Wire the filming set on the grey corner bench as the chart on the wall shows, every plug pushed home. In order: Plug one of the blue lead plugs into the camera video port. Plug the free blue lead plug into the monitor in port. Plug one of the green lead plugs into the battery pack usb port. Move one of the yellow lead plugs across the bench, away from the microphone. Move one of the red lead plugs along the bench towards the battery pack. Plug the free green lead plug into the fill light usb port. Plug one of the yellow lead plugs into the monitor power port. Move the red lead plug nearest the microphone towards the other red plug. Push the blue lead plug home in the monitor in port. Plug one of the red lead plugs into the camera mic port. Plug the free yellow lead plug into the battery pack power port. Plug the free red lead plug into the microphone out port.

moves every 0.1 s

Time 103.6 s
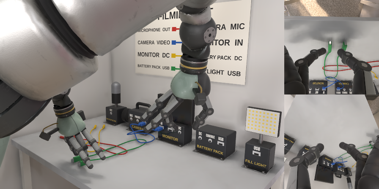C511 R526548408496597525401499487035t500473645i523600631m500526647r477602629e536459317 L450586449518597518431500572025t500523645i523398630m500480646r477398630e385484478

hold
L502507499t500497500m500502500
L505515499t500495499i500501500m500508498r500501501
L504516500t500499500i500500499m500501500r500499500
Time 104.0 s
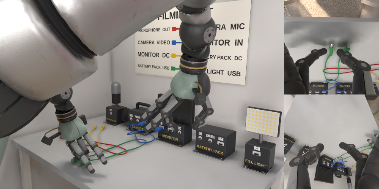C511 R526548408496597525401499487035t500473645i523600631m500526647r477602629e536459317 L451590449518597518431499572022t500521645i523398630m500482646r477398630e387487478

L502512500t500497500m500502500
L500507499t500497500m500502501
Lt500497501
L499503499t500496501m500503501
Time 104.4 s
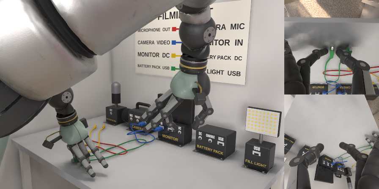C511 R526548408496597526401499487035t500473645i523600631m500526647r477602629e536459317 L452592449518596519431499572017t500519645i523402633m500484646r477399631e388489478

L499503499499500500500t500496500m500504500
Lt500495500m500504500e500500500
Lt500495500m500505500
Lt500495500m500504500
